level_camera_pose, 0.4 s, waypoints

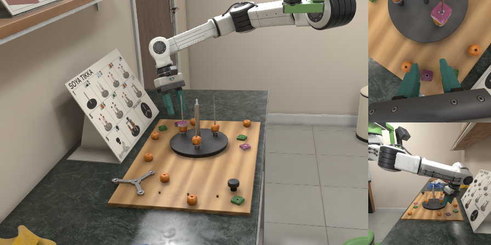R -61 587 1440, 21 92 -34, -84 0 -54, 39. Base. Camera 1494, -2 41 91, 100 6 0
R485647610521592466416500446039 B500500500

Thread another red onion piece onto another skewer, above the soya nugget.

R485648617514592462406500466039
